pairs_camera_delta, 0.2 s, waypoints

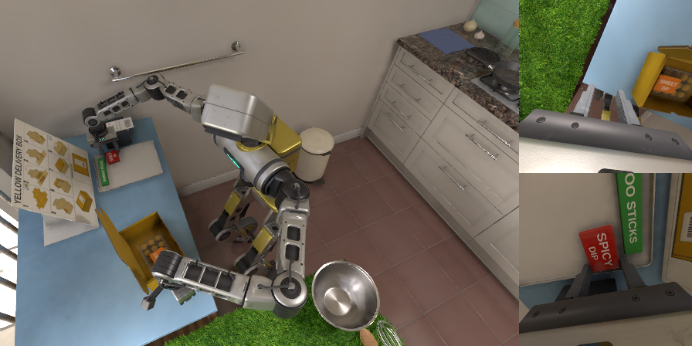R -681 -98 1348, -3 60 80, -89 34 -29, 51. L -224 346 864, -3 60 80, -62 -64 46, 38. Base. Camera 1057, 3 -60 -80

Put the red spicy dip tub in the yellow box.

R: position x=+0 y=+0 z=+0 grip=-4
